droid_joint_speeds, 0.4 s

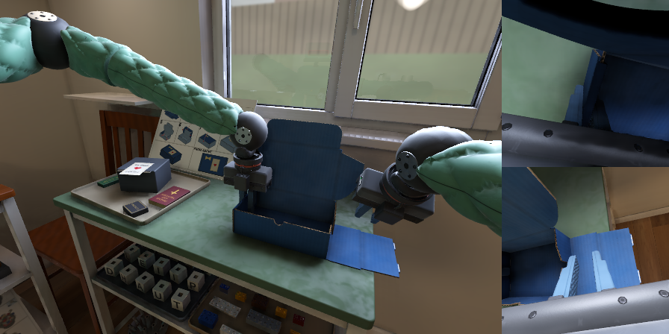R joints 94 72 -94 113 83 -53 35, 792 -393 851, 53 30 -79, 21 -95 -22, 22. L joints 109 12 -116 93 108 -67 82, 764 -119 784, 1 0 -100, 14 -99 0, 9. Torso joints 467. Base. Camera 306 -401 1121, 80 48 -37, 52 -85 2

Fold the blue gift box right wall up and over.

[-0.05, -0.07, 0.11, -0.56, 0.95, -0.50, -0.72, 1.00, 0.00, 0.00, 0.00, 0.00, 0.00, 0.00, 0.00, 0.96, 0.000, 0.000, 0.000, 0.000]
